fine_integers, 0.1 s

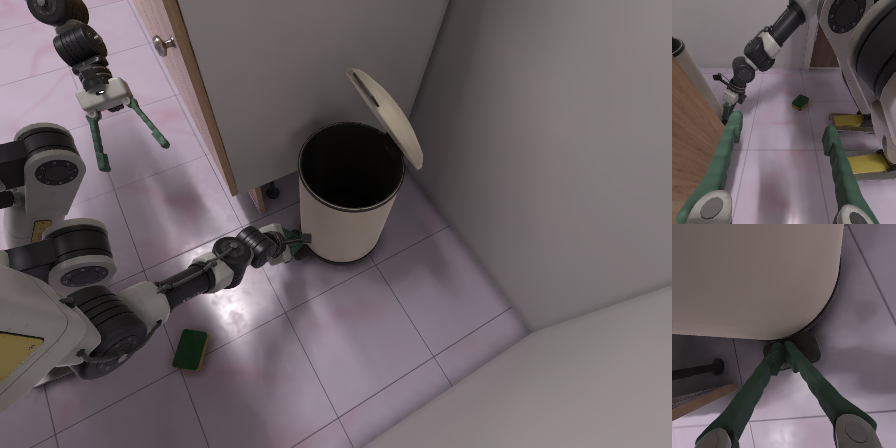R 628 -108 54, 50 21 -84, -13 -94 -31, 0. L 355 136 338, 0 -87 -50, -99 8 -14, 124. Camera 456 -510 1057, 27 36 -90, 87 -49 7
62804,-10836,5414,-27613,3011,-7190,0,35529,13603,33806,14665,-17273,9993,12400

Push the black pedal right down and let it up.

62933,-10789,6112,-27597,3000,-7215,19,35528,13601,33806,14666,-17274,9993,12400
